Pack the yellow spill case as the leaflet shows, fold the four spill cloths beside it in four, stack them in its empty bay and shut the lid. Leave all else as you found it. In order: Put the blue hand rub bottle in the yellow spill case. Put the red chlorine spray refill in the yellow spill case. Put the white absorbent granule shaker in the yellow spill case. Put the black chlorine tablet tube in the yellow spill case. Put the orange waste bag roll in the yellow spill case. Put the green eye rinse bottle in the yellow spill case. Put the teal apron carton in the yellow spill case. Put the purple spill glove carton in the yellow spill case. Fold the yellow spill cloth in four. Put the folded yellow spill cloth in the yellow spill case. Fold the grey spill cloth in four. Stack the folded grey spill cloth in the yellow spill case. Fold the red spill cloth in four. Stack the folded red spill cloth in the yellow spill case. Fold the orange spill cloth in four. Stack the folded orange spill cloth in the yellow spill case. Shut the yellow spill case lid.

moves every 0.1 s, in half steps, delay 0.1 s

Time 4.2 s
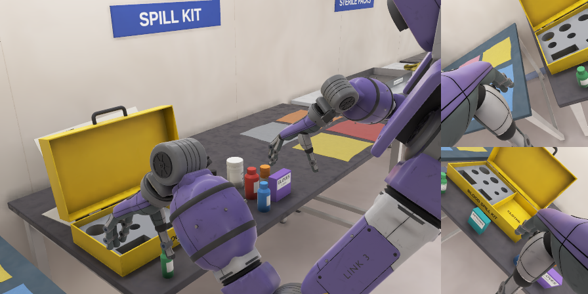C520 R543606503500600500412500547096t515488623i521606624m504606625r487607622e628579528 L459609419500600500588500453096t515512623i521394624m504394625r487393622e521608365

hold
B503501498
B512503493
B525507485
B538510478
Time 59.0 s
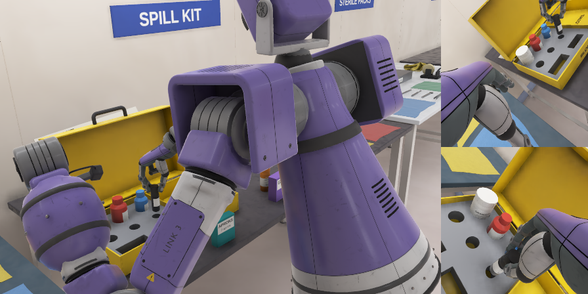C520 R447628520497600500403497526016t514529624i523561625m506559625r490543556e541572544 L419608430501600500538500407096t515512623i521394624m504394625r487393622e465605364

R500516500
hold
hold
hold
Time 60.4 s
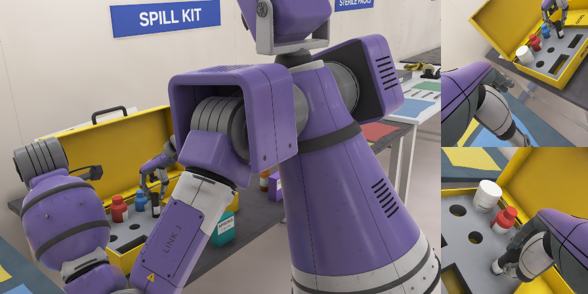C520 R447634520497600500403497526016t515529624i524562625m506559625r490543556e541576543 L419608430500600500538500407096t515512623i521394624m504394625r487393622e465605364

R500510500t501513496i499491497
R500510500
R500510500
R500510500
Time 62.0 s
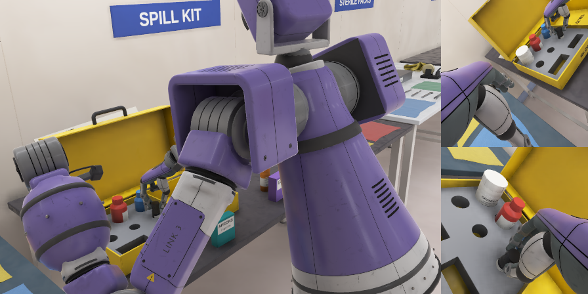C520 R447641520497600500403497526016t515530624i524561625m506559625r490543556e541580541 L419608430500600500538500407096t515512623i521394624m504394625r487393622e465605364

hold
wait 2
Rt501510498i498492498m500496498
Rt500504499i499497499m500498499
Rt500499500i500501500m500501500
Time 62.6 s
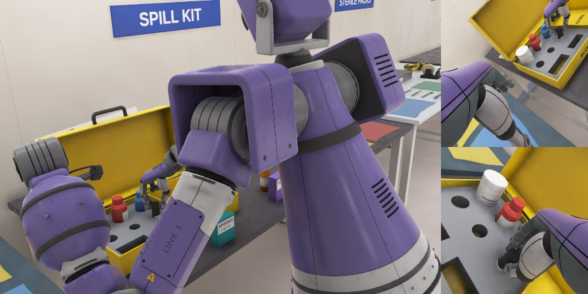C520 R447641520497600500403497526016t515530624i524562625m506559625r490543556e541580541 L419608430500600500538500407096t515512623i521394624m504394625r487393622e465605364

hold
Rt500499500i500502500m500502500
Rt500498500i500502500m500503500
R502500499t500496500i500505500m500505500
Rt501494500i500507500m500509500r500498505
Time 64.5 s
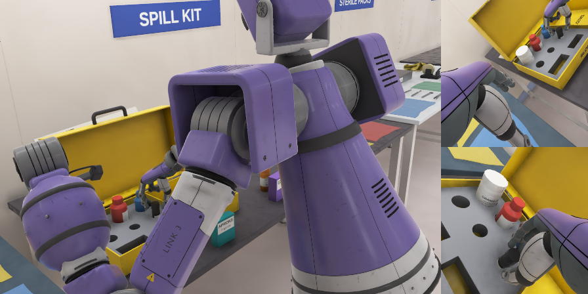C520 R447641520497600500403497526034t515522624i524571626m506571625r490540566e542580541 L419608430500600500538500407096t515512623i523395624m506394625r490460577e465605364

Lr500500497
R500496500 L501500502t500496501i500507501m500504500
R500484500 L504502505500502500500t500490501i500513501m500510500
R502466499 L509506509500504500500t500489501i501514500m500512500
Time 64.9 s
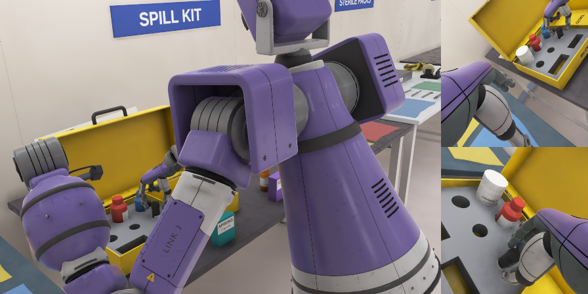C520 R447641520497600500403497526034t515522624i524571626m506571625r490540566e542580541 L420608430501600500538500407096t515511623i523397625m506395625r490460567e465605365

R504448498 L512510516500508500500t500487500i501511500m500512500
R507436501t500496500i500505500m500505500 L517512523500510500500t500488500i500512500m500512500
R516436506500502500500t500492500i500508500m500508500 L523516531500512500500t500488500i500513500m500512500
R531448519500506500500 L529518537500514500500t500487500i500512500m500512500
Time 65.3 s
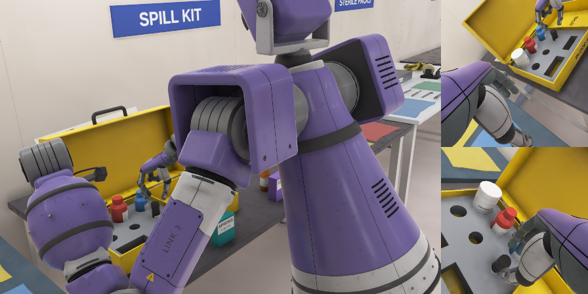C520 R448631520496600500403496526036t515521624i524572626m506572625r490540566e542576544 L422610433500600500533500406068t515495624i524414625m506411625r490460566e465606365

R555470536499510498500t500496500e553474524 L532520540500518500500t500489500i500505500m500512500
R575488551499512498500e576478524 L534522544500518500500t500496500i500504500m500505500
R582498556499514498500e587484521 L535522546500518500500t500498500i500502500m500504500
R583502558499514498500e588488514 L537522545501518502500t500501500i500501500m500501500
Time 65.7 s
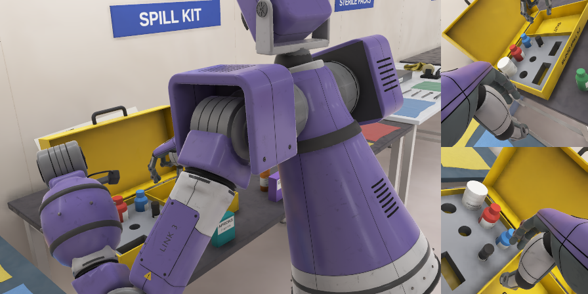C520 R459624527497600501405497532050t515514624i524579626m506579625r490540566e553570548 L428614441500600500521499402043t515482624i524425625m506425625r490460566e465607368

R583500558499514498500e590484508 L538524542503516501500t500492499i499504499m500505499r500500499
R585500559499514498500e593480505 L541524540502514499500t500497500i500501500m501501500r499500500
R583500558499514498500e589478500 L542522538500512500500t500493499i500503500m500504499r500500499
R583502558499514498500 L545520534500510500500t500502500i500498500m500499500r500500501
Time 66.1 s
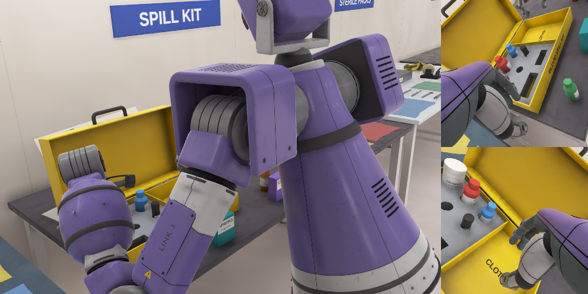C520 R476624539497600500409497542050t515514624i524579626m506579625r490540566e572567550 L437619451500600500510500400035t515478624i523429625m506428625r490460566e466610372

R586500561500514500500 L548520531500508500500i500498500
R585500559499514498500 L549522530
R583500558501514497500 L550520525e526520517
R584500560501514497500 L549518523
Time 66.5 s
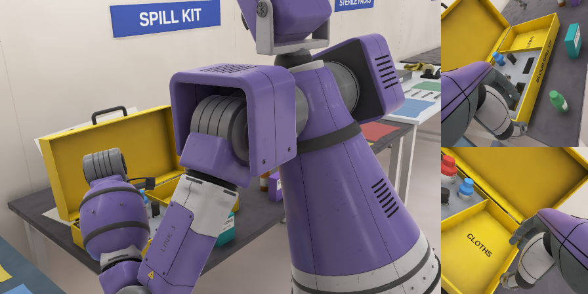C520 R494624551498600500414498551050t515514624i524579626m506579625r490540566e590562548 L446624457500600500504500400038t515480624i524427625m506427625r490460567e468613375

R585500559499514498500 L543516522
R585500559499514498500 L540516519
R583500558500514500500 L534514515
R580500557500514500500 L528516513
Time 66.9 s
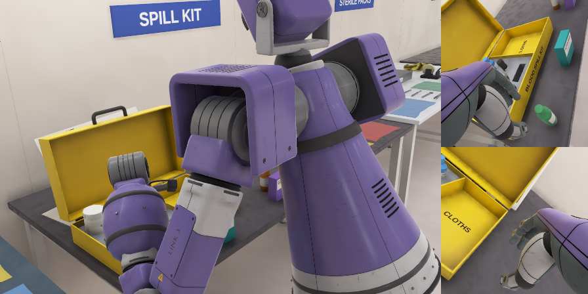C520 R512624564499600500419499559050t515514624i524579626m506579625r490540566e605557542 L456627462500600500504500400038t515480624i524427625m506427625r490460567e473617378

R574500554499512498500 L523518511
R560506543499510498500 L517520508
R547514533502508499500 L509520505
R533524522502506499500 L505520502
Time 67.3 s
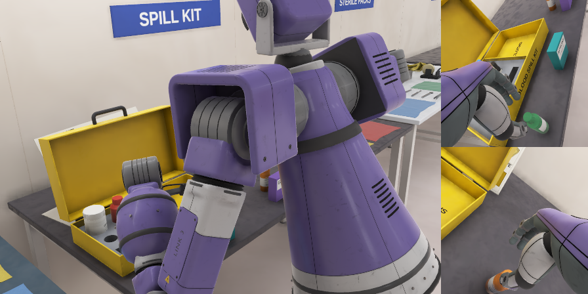C520 R527624575500600500425500566050t515514624i524579626m506579625r490540566e614552537 L461631464500600500504500400038t515480624i524427625m506427625r490460567e477618378

R520530515 L502522499
R511534508 L500524500
R504536503 L500522500
R500538500 L500522500
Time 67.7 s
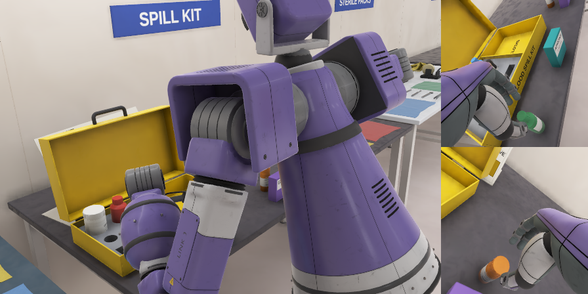C520 R532630578500600501427499568050t515514624i524579626m506579625r490540566e615552536 L461635464500600500504500400038t515480624i524427625m506427625r490460567e479618376

R500538500 L500520500
R500536500 L500518500e513502498
R500526500 L500512500e511502499
R500518500 L500508500e506502499
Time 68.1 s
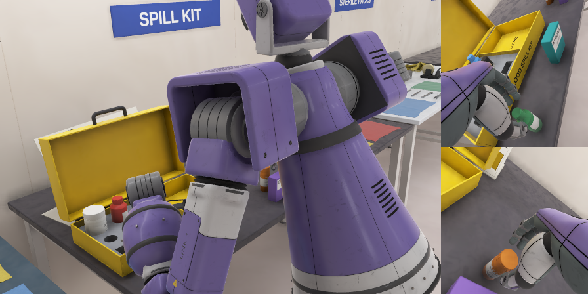C520 R532638578500600501427499568050t515514624i524579626m506579625r490540566e613554538 L461640464500600500504500400038t515480624i524427625m506427625r490460567e481618375

R500508500 Le502500499
hold
hold
hold
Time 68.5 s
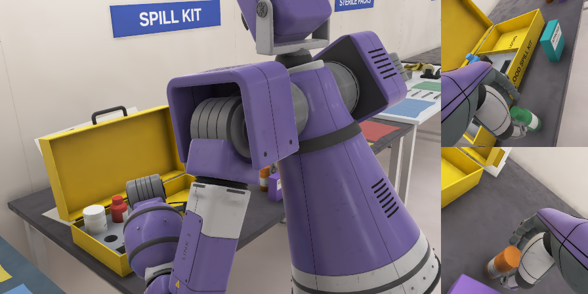C520 R532640578500600501427499568050t515514624i524579626m506579625r490540566e612555538 L461641464500600500504500400038t515480624i524427625m506427625r490460567e482619375

R500500500t500505500i500495500m500495500 Lt500496500i500504500m500504500
Rt500506500
Ri500494500m500495500 Lt500496500i500504500m500504500
Rt500504500i500494500m500495500 Lt500497500i500504500m500504500
Rt500503500i500494500m500495500 Lt500497500i500504500m500504500
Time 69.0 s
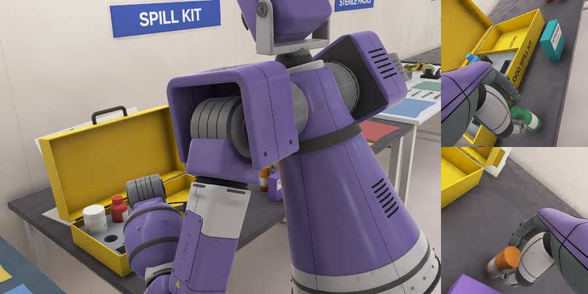C520 R532640578500600501427499568039t515520624i524573626m506573625r490540566e612555538 L461641464500600500504500400029t515476624i524431625m506432625r490460567e482619375

Rt500503500i500494500m500495500 Lt500497500i500504500m500504500
Rt500504500i500494500m500495500 Lt500497500i500504500m500504500
Rt500504500i499494500m500495500 Lt500497500i500504500m500504500
Rt500499500i499499499m500495500 Lt500497500i500504500m500504500
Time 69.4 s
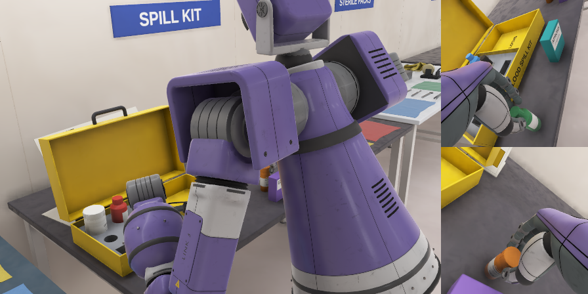C520 R532640578500600501427499568029t515522624i524567626m506567625r490540566e612555538 L461641464500600500504500400021t515472624i524436625m506437625r490460567e482619375

Rm500495500 Lt500496500i500504500m500504500
Rt500503500i500497500m501500500 Li500504500m500504500
Rt501509499i500494500m500499499r500500499 Lt499496500i500505500m500504500
Rt501513498i499493499m500498498r500500497 Lt499501500i500505500m500499500
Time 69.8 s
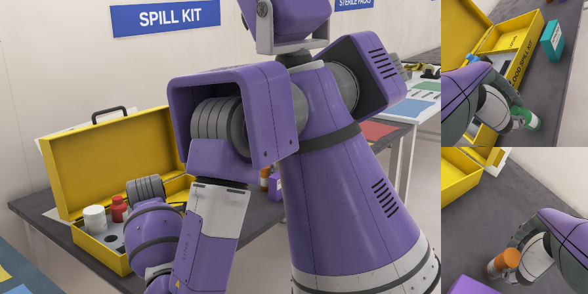C520 R532640578500600501427499568029t515521625i524566626m506564626r490540566e612555538 L461641464500600500504500400013t516469624i524442625m506441625r490460567e482619375

Rm500496498 Li500505500
Ri499492498m500495499r500500497 Lt500495499i500501499m500503499r500500499
Rr500500497 Lt501488497i499502498m500506498r500500497
Lt501492498i499500499m500504499
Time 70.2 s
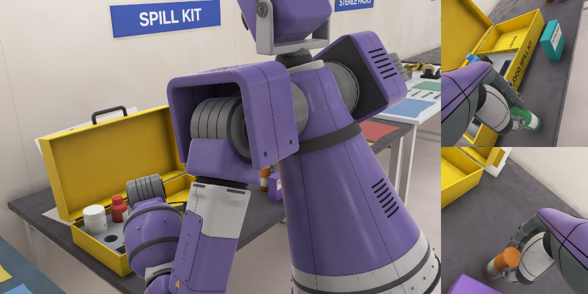C520 R532640578500600501427499568027t515523625i524565626m506563625r490540562e612555538 L461641464500600500504500400012t515469624i524444625m506441625r490460566e482619375

Rt502512498r500500497 Lt501492498i499502499r500500497
Lt501492498i499503499m500505498r500500497
Rr500501497 Lr500500497
Lr500500497
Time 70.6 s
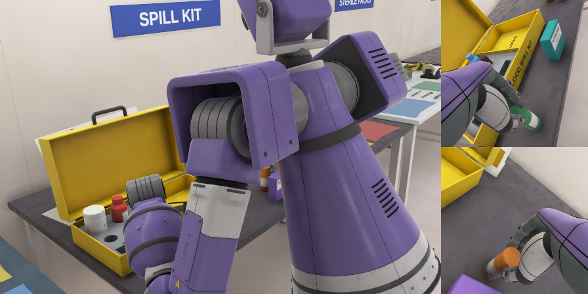C520 R532640578500600501427499568027t515523625i524565626m506563626r490541559e612555538 L461641464500600500504500400011t516468624i523443625m506441625r490460562e482619375

L500496500r500499497
Rr500501499 L500486500r500499497
L498474501
L495462504t500492498r500499498
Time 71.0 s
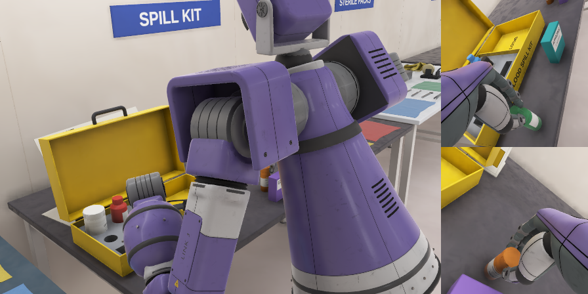C520 R532640578500600501427499568027t515523625i524565626m506563626r490542557e612555538 L461639464500600500504500400010t516468624i523443625m506442625r490459558e482619375

L490454511
L482448517
L477448522r500499499
L472448529
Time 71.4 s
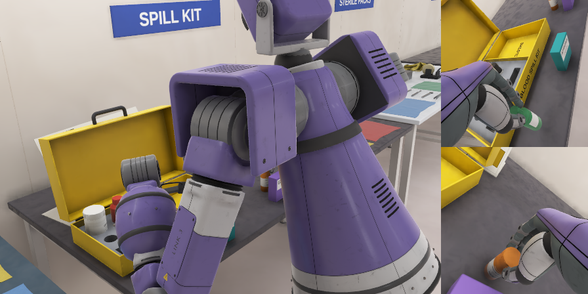C520 R533640578500600501427499568027t515523625i524565626m506563626r490542557e612555538 L459629467500600500504500400010t516468624i523443625m506442625r490458556e475618381

L470458539500498500500
L463472553500492500500e467498571
L457486564501488502500
L455494572503488501500t499491498m500506498
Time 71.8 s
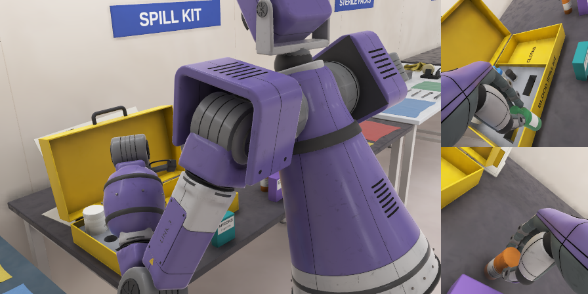C520 R532640578500600501427499568027t515523625i524565626m506563626r490542557e612555538 L452621476500600500508500400010t516468624i523443625m506442625r490457556e466618393

L455498574503488501500t499490497i499504499m500506497
L455500574501486502500t500488497i499505499m499507497
L457500573502486504500t500488496i499505498
L461500567502488504500
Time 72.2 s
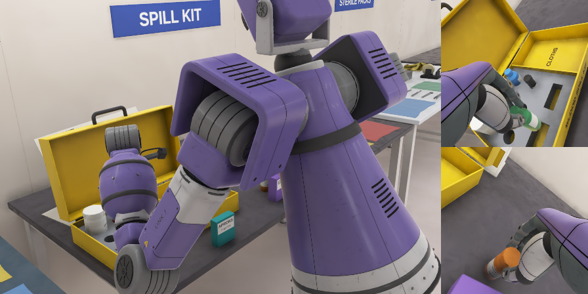C520 R532640578500600501427499568027t515523625i524565626m506563626r490542557e612555538 L442621492499600500517500401010t516467624i523444625m506442625r490457556e462616408

L464502559503488501500
L472508544503490501500
L480514534
L488520521501496502500t499491497i500504499
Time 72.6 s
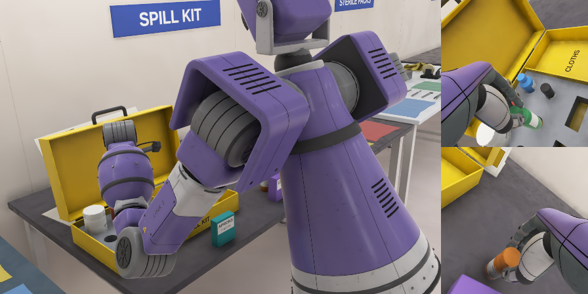C520 R532640578500600501427499568027t515523625i524565626m506563626r490542557e612555538 L435622503498600501524501403009t516467624i523444625m505442625r490457556e460613418

L493522512t499493498i500503499m500506497
L496524506
L499522503i499502499
Rt503512498i498492498m500497499r500501499 L500518500t499492498
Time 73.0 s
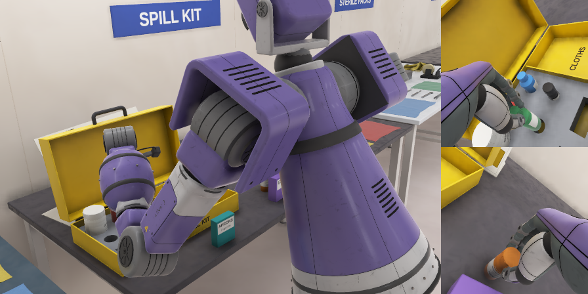C520 R532640578500600501427499568027t515523625i524565626m506563626r490542557e612555538 L434627506498600501526502403010t516468624i524444625m505442625r490457556e460613420

L500514500
hold
Lt499491497
Lt499490497
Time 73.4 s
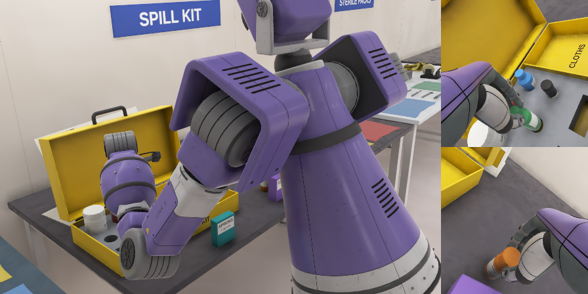C520 R532640578500600501427499568027t516523625i524565626m506563626r490543556e612555538 L434629506498600501526502403010t515468624i523444625m505442625r490457556e461614419

Li500503499
Lm500507497
L499500498
L499504498t500490497i499503499
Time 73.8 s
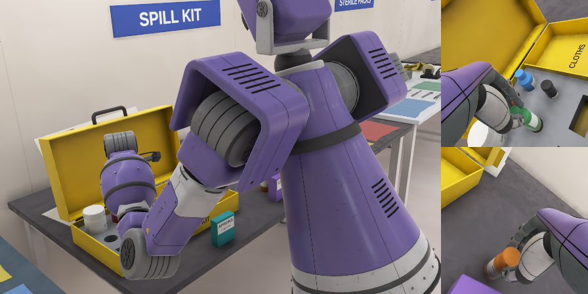C520 R532640578500600501427499568027t516523625i524565626m506563626r490543556e612555538 L434629506498600501526502403010t515467624i524444625m506442625r490457556e461614419

L500508500
L500510500
Rt501512498i499491497 L500510500t500489497
L500512500m500508497
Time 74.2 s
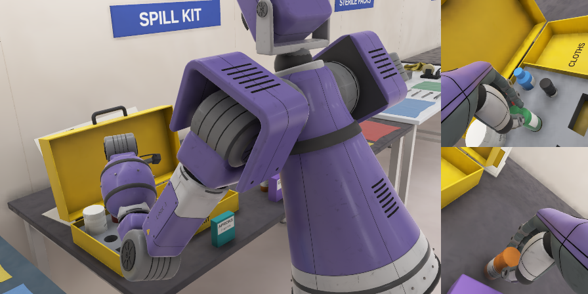C520 R532640578500600501427499568027t516523625i524565626m506563626r490543556e612555538 L434631505498600501526502403010t515467624i524444625m506442625r490457556e462614418

L500512500i499504499
L500512500m500508496
L500512500
L500512500
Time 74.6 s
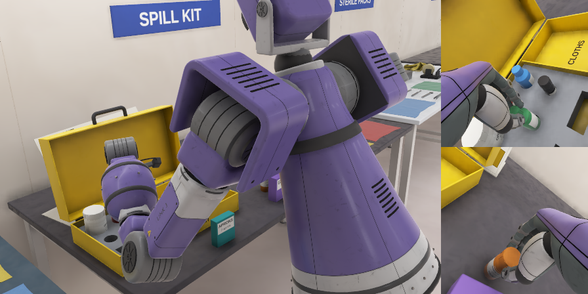C520 R533640578500600501427500568027t515522625i524565626m506563626r490543556e612555538 L434633505498600501526502403009t515467624i524444625m506442625r490457556e462615418

L500510500
L500510500
L500510500
L500512500
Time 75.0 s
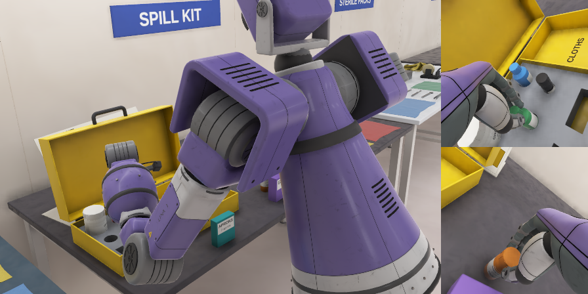C520 R533640578500600501427500568027t515522625i524565626m506563626r490543556e612555538 L434636505498600501526502403009t515467624i524444625m506442625r490457556e463615417

L500512500
L500512500
L500510500
L500510500
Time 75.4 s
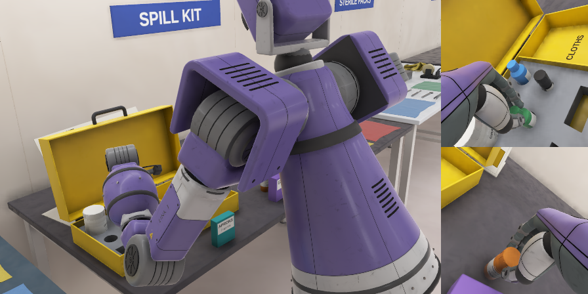C520 R532640578500600501427500568027t515522625i524565626m506563626r490543556e612555538 L434638505498600501526502403009t515467624i524444625m506442625r490457556e464616416

L500512500
L500510500
hold
L500500500
hold
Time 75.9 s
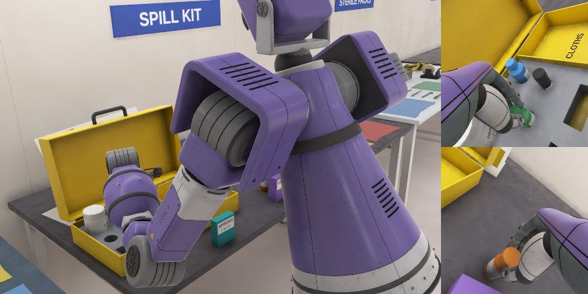C520 R533640578500600501427499568027t515522625i524565626m506563626r490543556e612555538 L434639506498600502525502403009t515467624i524444625m506442625r490457556e464616416

L500500500
hold
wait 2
Lt499494498i500501499m500504498
R500500500 Lt499500500i500501500m500501500
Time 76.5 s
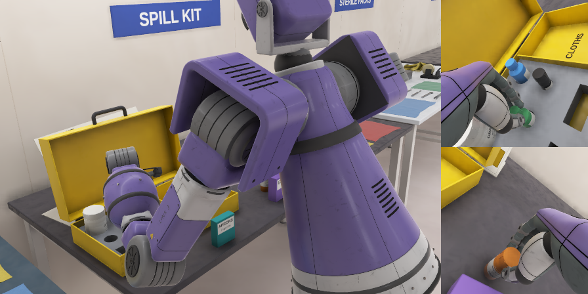C520 R532640578500600501427500568027t515522625i524565626m506563626r490543556e612555538 L434639506498600501526502403009t515467624i524444625m506442625r490457556e464616416

Lt500501500i500499500m500499500
Lt500502500i500498500m500498500
Rt500512498i499492498m500498500 Lt500502500i500497500m500498500
Lt500503500i500497500m500497500
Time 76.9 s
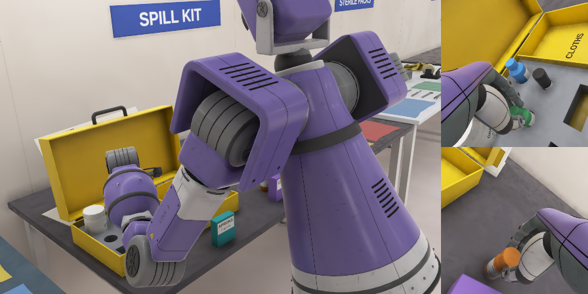C520 R533640578500600501427500568027t515522625i524565626m506563626r490543556e612555538 L434639506498600501526502403014t515470624i524443625m506440625r490457556e464616416

Lt500507500i500489500m500492500r500501504
Lt500505500r500501505
Lm500495500r500501505
Lr500501505
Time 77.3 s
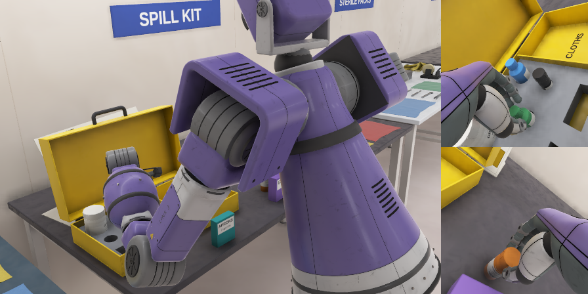C520 R533640578500600501427499568027t514523625i524565626m507564626r490543556e612555538 L434639506498600501526502403028t515475624i524432625m506432625r490458560e464616416

Rt503511498m500497499 Lr500501505
Lr500501504
hold
hold
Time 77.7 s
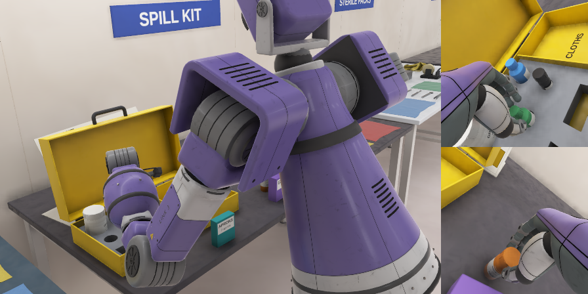C520 R533640578500600501427499568027t515523625i524565626m507564626r490543556e612555538 L434639506498600501526502403030t515476624i524431625m506431625r490460566e464616416

R500488500 L502490499
R500472500 L502478499
R500450500 L503460496
R500438500 L502450495t500503500i500496500m500496500
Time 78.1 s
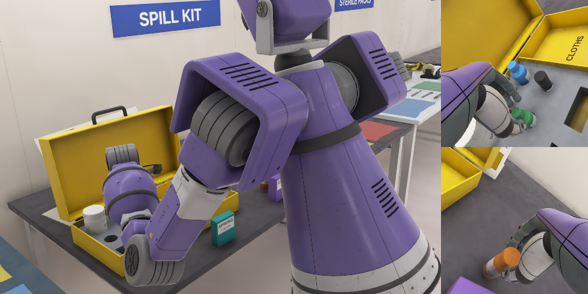C520 R532636578500600501427499568027t515523625i524565626m507564626r490543556e613554538 L434636505498600501526502403030t515476624i524431625m506431625r490460566e464616416

R497430499 L499444489t500509500i500491500m500491500
R492432493500498500500t501513497i499491497m499496498 L496448478500498500500t500509500i500491500m500490500
R475448474500494500500t501514497i498490497 L488460457
R456464454500490500500t502515496i498489497 L480470434499496498500t500503500
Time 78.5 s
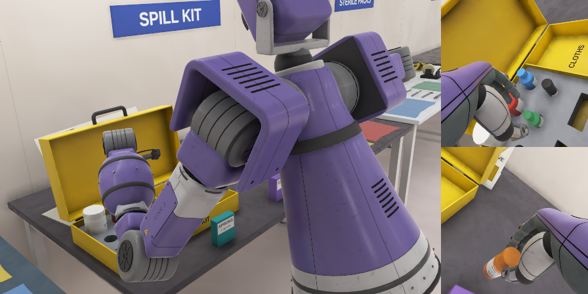C520 R531622577500600501426499567026t515523625i524565626m506563626r490543556e616550535 L434625502498600502526502404047t515484624i524422625m506422625r490460566e461614417

R441484440500486500500 L476480421499496498500
R433494432500484500500 L471484416499496498500
R431500429500484500500t502515497 L472484418499496498500
R431500429498484501500 L472484418497496499500
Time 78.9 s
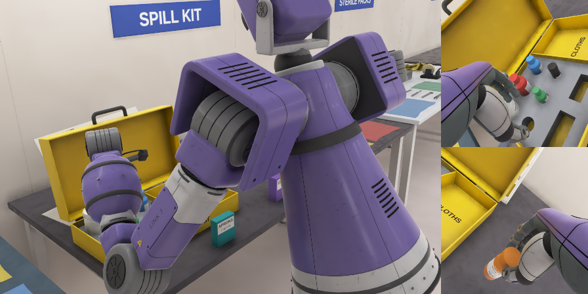C520 R519619564500600501420499559026t515523624i524565626m506563625r490543556e612552538 L428621485498600502529502404050t515486624i524421625m506420625r490460566e458614406

R431502429498484501500 L472486418497496499500
R432500430500484500500e442526527 L472486418e503494441
R432500430500484500500 L471486416499496498500
R432500430500484500500 L472486418499496498500
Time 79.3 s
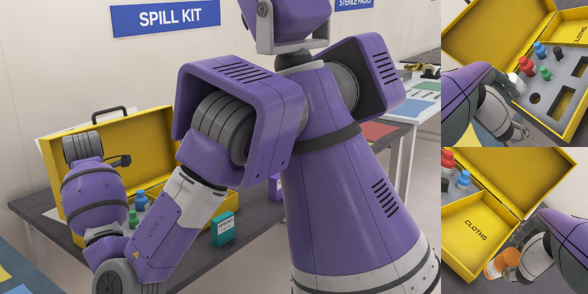C520 R504619550500600501413499550026t515523625i524565626m506563625r490543556e602558544 L423617468499600501531501405050t515486624i524421625m506420625r490460566e457612393

R430502427500484500500 L473484415500496500500
R431500429500484500500 L473484415498496501500
R431500429500484500500e416526515 L472486418497496499500e508488452
R431498429500484500500 L474486422499496498500e508490461
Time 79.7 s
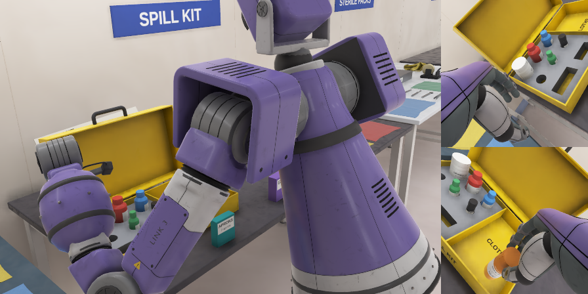C520 R490619535500600501408499539026t515523625i524565626m506563625r490543556e587565548 L417614450499600501534501406050t515486624i524421625m506420625r490460566e459609380

R432498430500484500500 L477488433499496498500e509490467
R432500430500484500500 L481490441497496499500
R429500430500482500500 L484490452
R432502430498484501500 L487494464500498500500
